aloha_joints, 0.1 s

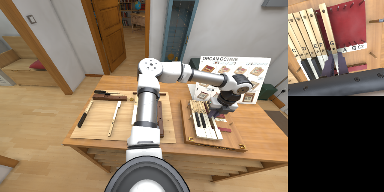R joints -7 105 95 102 76 82 -89, 603 -350 968, 0 0 -100, -8 -100 0, 11. Torso joints 665. Base. Camera 251 5 1459, 70 5 -71, 7 -100 0
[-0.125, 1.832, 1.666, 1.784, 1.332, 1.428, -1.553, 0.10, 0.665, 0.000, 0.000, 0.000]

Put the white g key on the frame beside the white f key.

[-0.123, 1.824, 1.678, 1.786, 1.342, 1.417, -1.556, 0.00, 0.665, 0.000, 0.000, 0.000]
